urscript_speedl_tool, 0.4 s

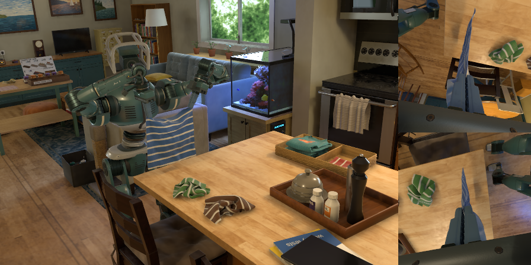R -254 515 1727, 11 99 8, -59 0 80, 3. L -65 517 1862, -40 87 -30, 59 -1 -81, 2. Base. Camera 843, -2 33 94, 100 5 0

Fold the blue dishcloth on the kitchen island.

speedl(in_tool([0.000, 0.000, 0.000, 0.00, 0.00, 0.00]), a=5) # right
rq_move(244) # right
speedl(in_tool([0.000, 0.000, 0.000, 0.00, 0.00, 0.00]), a=5) # left
rq_move(254) # left
set_base([0.000, 0.009, 0.000])
